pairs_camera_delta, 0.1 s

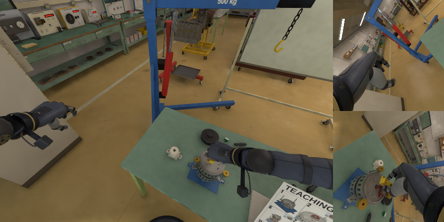R 212 214 598, 15 44 89, -89 -33 32, 5, tips 15 34 124, 16 63 125, 6 45 63, -10 43 56, -22 42 51. L -384 37 521, -14 37 92, -34 86 -39, 26, tips 15 -18 124, 15 -75 125, 6 -44 74, -10 -40 66, -21 -39 60. Base. Camera 1602, 0 -70 -72

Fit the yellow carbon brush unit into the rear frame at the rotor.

R: position x=+0 y=+8 z=+7 rotation rx=-0.1 ry=+0.3 rz=+0.2 grip=-5 thumb thumb_x=+2 thumb_y=+17 thumb_z=-6 index index_x=+2 index_y=-17 index_z=-6 middle middle_x=+0 middle_y=-1 middle_z=+0 ring ring_x=+0 ring_y=+0 ring_z=+0 little little_x=+0 little_y=+0 little_z=+0 | L: position x=+0 y=+0 z=+0 grip=+1 thumb thumb_x=+0 thumb_y=+0 thumb_z=+0 index index_x=+0 index_y=+0 index_z=+0 middle middle_x=+0 middle_y=+0 middle_z=+0 ring ring_x=+0 ring_y=+0 ring_z=+0 little little_x=+0 little_y=+0 little_z=+0 | base forward=+0 left=+0 turn_left=+0.0
